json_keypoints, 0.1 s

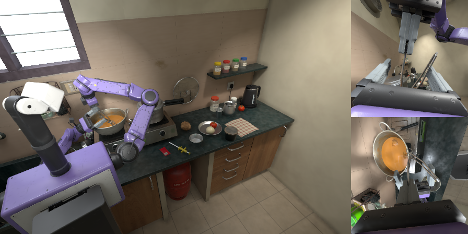R 461 -206 477, 38 -6 -92, -93 -7 -37, 4. L 464 -225 430, -10 -91 40, -92 -6 -38, 94. Base. Camera -543 -139 974, 71 -45 -55, -56 -83 -5
{"right": {"points": [415.7, -198.3, 588.0, 472.2, -204.9, 481.7, 449.6, -206.5, 472.5]}, "left": {"points": [475.6, -115.8, 382.5, 411.3, -229.1, 408.5, 516.7, -221.8, 451.3]}, "base": [0.0, 0.0, 0.000]}

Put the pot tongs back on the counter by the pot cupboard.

{"right": {"points": [415.1, -198.1, 588.5, 469.8, -205.0, 481.4, 451.3, -206.4, 473.9]}, "left": {"points": [475.4, -116.2, 382.3, 411.0, -229.5, 408.2, 516.4, -222.2, 451.1]}}
